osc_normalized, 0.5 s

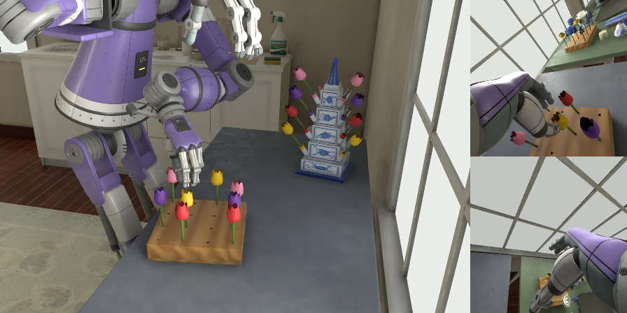R 538 -430 526, 0 0 -100, 97 -26 0, 96, tips 15 -12 123, 21 106 124, 4 106 125, -13 107 122. L 312 -201 169, 14 -8 -99, -86 49 -17, 37, tips 15 -21 125, 24 -73 126, 7 -73 125, -10 -40 66. Base. Camera 836 -944 622, -43 81 -40, 88 47 1

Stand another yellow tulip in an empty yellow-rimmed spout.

[0.000, 0.000, 0.000, 0.000, 0.000, 0.000, -1.00, 0.000, 0.000, 0.000, 0.000, 0.000, 0.000, 0.000, 0.000, 0.000, 0.000, 0.000, 0.000, 0.008, -0.004, -0.137, 0.000, 0.000, 0.000, 0.22, 0.000, 0.000, 0.000, 0.000, 0.000, 0.000, 0.000, 0.000, 0.000, 0.000, 0.000, 0.000, 0.000, 0.000, 0.000]
